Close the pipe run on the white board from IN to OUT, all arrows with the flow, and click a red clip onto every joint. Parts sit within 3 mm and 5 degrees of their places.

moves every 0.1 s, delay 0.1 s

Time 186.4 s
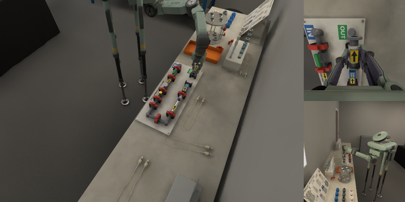C554 R574743491503600507588501452029e569679577

R491516489
R497512496
R500506499
R500504500
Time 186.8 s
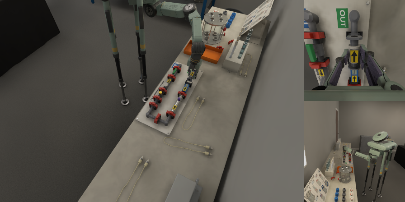C554 R569749485503600506588500452029e566683571

hold
hold
hold
hold
R500501501
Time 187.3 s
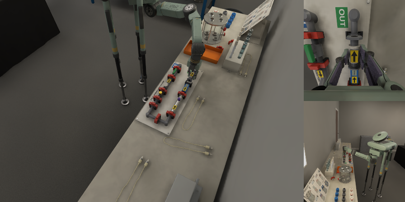C554 R569750485503600506588500452029e566683571

R500502501499499500500
R500504501
R500505500
R500505499
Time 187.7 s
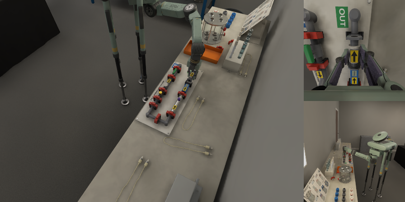C554 R569751485503600505588500453029e566683572

R499503498
R499502498499500500500
R500503499497500502500
R501505501496500502500
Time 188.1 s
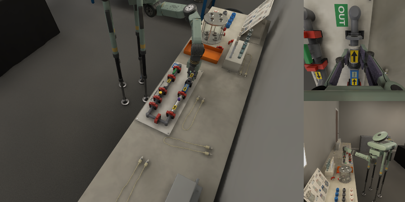C554 R569753484503600504588500453029e566684572

R501506501496500502500
R500506501
R500506501499500501500
R500506501
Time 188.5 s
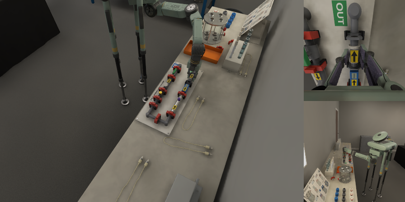C554 R569755485500600500588500453029e569685575

R500506501
R500506500
R500506500
R500506500
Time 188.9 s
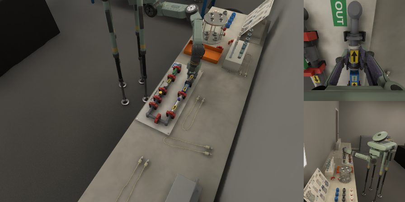C554 R569758485500600500588500453029e570686575

R500505500
R500505500
R500505500
hold
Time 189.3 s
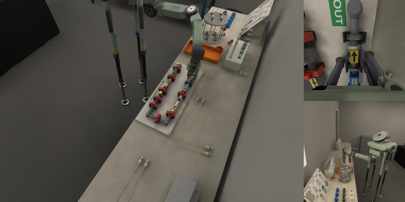C554 R569760485500600500588500453029e570687575

hold
R500501500500500500516
hold
hold
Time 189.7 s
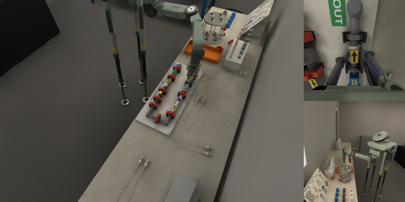C554 R569761485500600500588500453033e570688575

hold
hold
R500491500
R500478500
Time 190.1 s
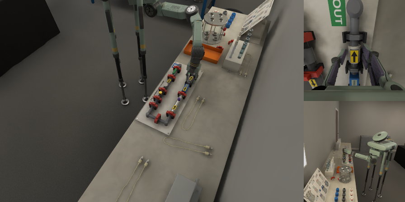C554 R569760485500600500588500453046e570688575

R504466504499504500500
R510460510500509500500
R519465519500514500503
R526473525500518500500
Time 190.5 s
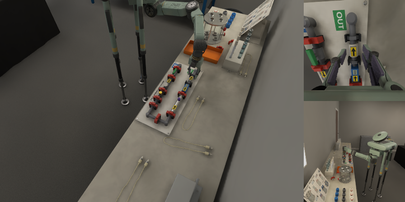C554 R572746488500600499584500446046e570682578

R532484530500520500500
R534490533501520500500
R534493534501520500500
R533495534500520500500
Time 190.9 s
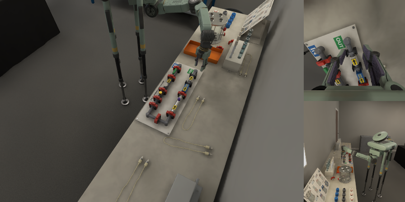C554 R584740500500600499566500425049e576678589

R533496535500520500500
R532496535500520500500
R530496536501520500500
R530495538501520500500
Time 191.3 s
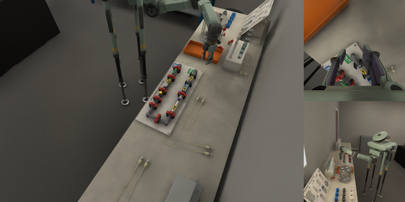C554 R597738514500600499542499409049e582678602

R529495539501520500500
R527495539500520500500
R526494540500520500500
R525493540500520500500
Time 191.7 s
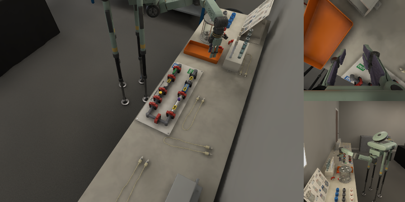C554 R609736530500600499515499401049e585677616

R527491540501520500500
R527490538501520500500
R529489537500520500500
R529489536500520500500
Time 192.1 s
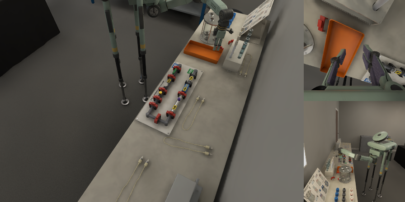C554 R620732546500600500487500401049e586677629

R530489534500520500500
R531489534501520500500
R532490534501520500500
R532492533500520500500
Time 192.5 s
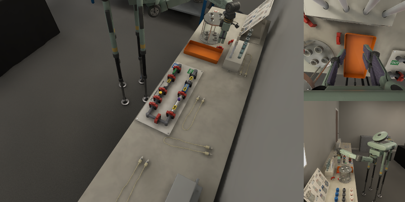C554 R632728561499600500459500409049e586678637

R534493533500520500500
R535494534500520499500
R534495532500520499500
R535496532500520499500
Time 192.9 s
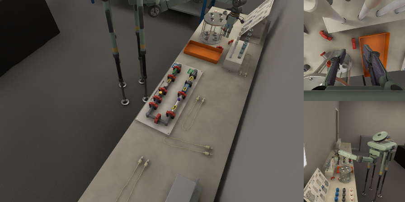C554 R646725574499600499435499424049e586679640

R535499532501520500500
R536502532501521499500
R533509530500520499500
R532517529500520499500
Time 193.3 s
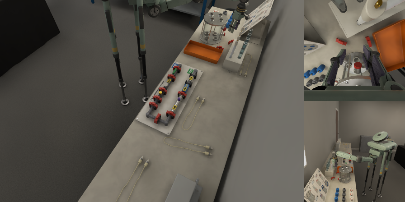C554 R661725588499600500416499445049e587681637

R527528523500520500500
R521537518501521499500
R513540511501518499500
R507537506500514499500
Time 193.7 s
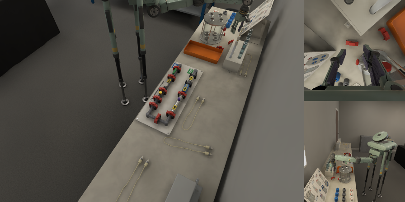C554 R670737597499600500404499471049e589688633

R503527501500508500500
R501516500
R500508499500501499500
R500504500
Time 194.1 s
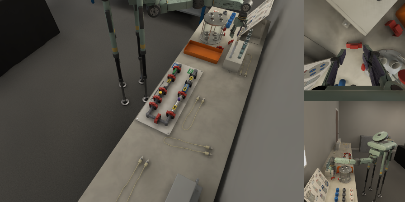C554 R672746598499600500402499480049e590693634

R500502500
hold
hold
R500510500500499500500
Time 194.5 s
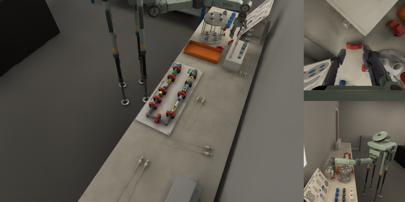C554 R672747598500600500402500480049e590694635

R500520500
R500524500
R500520500500499500460
R500513500500499500460
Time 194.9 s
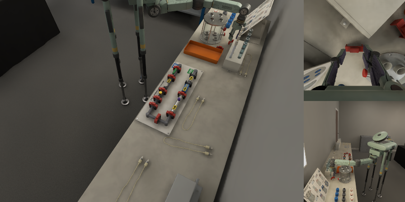C554 R672755598500600500402500480049e590697636

R500508500500500500460
R500503500500500500460
R500501500500500500462
hold
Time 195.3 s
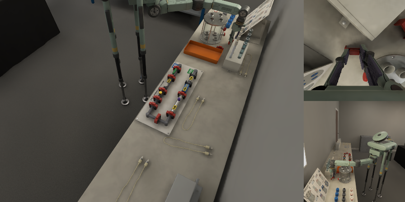C554 R672757598500600500402500479028e590699637

hold
hold
hold
R500487500
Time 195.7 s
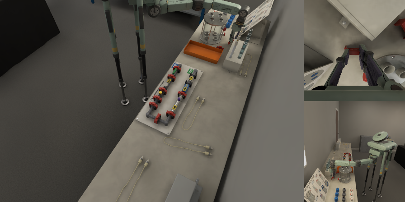C554 R672757598500600500402500479027e590699636

R500472500
R498456499500502500500
R494449498500504500500
R486446494500506500500
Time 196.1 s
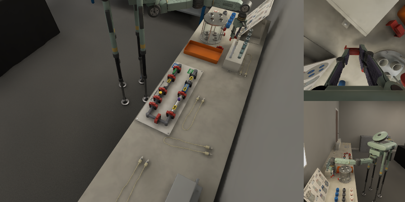C554 R671745597500600500402500481027e590694635

R477451489500507501500
R468465479500507501500
R463480469500507501500
R461494460500508501500
